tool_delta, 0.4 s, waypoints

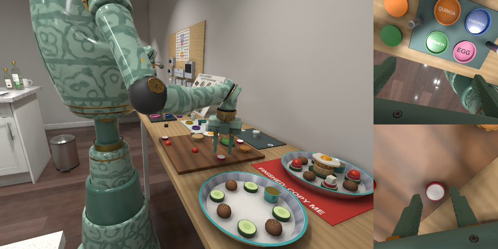R 137 303 621, -1 100 0, 98 1 -22, 41. L -230 165 1241, 0 100 0, 44 0 -90, 110. Base. Camera 357, 1 32 95, 100 -2 0

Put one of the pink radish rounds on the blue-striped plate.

R501500523499501499500 L500500500 B500500501
